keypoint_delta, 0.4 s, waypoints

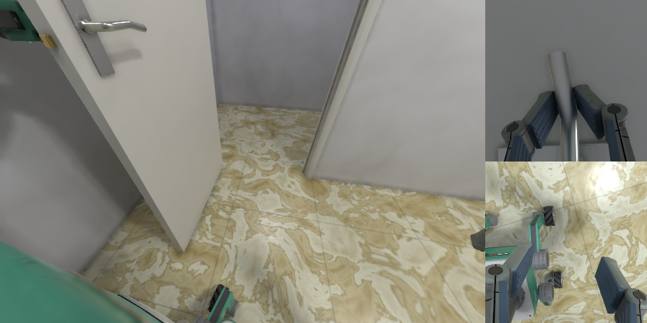R 400 258 89, 0 100 0, 76 0 -65, 58. L -410 1 525, 95 5 31, 1 -99 12, 17. Base. Head 23 40. Camera 1024, 0 65 76, 100 0 0

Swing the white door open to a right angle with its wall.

R500500500499500500499500500 L499500501502459502501541492 B500500500
